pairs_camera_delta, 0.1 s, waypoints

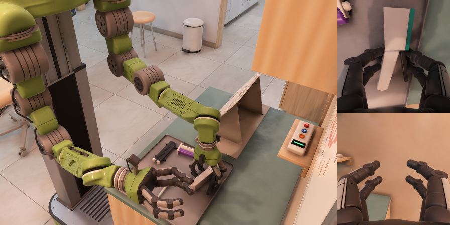R 34 198 664, 91 15 -39, -41 49 -77, 50, tips 18 -33 146, 18 33 147, -18 33 147, -18 -33 147. L 143 232 1021, 9 82 56, 82 26 -51, 37, tips 18 28 146, 18 -25 146, -18 -34 147, -18 36 146. Base. Camera 1597, 0 -79 -61

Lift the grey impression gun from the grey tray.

R: position x=+0 y=+0 z=-1 rotation rx=-0.2 ry=+0.2 rz=-0.3 grip=-1 thumb thumb_x=+0 thumb_y=+0 thumb_z=+0 index index_x=+0 index_y=+0 index_z=+0 middle middle_x=+0 middle_y=+0 middle_z=+0 ring ring_x=+0 ring_y=+0 ring_z=+0 | L: position x=+1 y=+1 z=-1 rotation rx=-0.2 ry=-0.5 rz=-0.5 grip=-18 thumb thumb_x=+0 thumb_y=-31 thumb_z=-14 index index_x=+0 index_y=+41 index_z=-22 middle middle_x=+0 middle_y=+44 middle_z=-19 ring ring_x=+0 ring_y=-44 ring_z=-18 | base forward=+0 left=+0 turn_left=+0.0
